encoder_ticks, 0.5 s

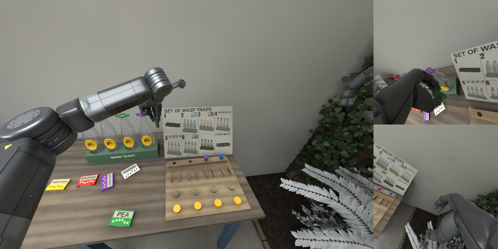R joints 125 79 -78 102 89 -101 26, 378 -441 481, 0 0 -100, 100 -8 0, 52, tips 15 13 124, 24 80 125, 7 80 125, -10 40 66, -21 39 59. L joints 95 24 -81 84 55 -105 90, 572 138 311, 0 0 -100, -79 -61 0, 11, tips 15 -33 124, 23 -60 125, 6 -58 125, -10 -42 59, -21 -41 54. Torso joints 356. Base. Head 0 36. Camera 83 -2 644, 80 0 -59, 0 -100 0
3468,2949,1163,3205,3058,902,2344,52,15,13,124,24,80,125,7,80,125,-10,40,66,-21,39,59,3128,2318,1131,3006,2675,857,3071,11,15,-33,124,23,-60,125,6,-58,125,-10,-42,59,-21,-41,54,356,0,0,2048,2049,2457

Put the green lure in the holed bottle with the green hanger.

3468,2949,1163,3206,3058,902,2345,52,15,13,124,24,80,125,7,80,125,-10,40,66,-21,39,59,3218,2370,1159,2890,2707,870,2893,0,16,-40,122,23,-56,124,6,-56,124,-10,-42,58,-21,-41,53,356,0,0,2048,2051,2458
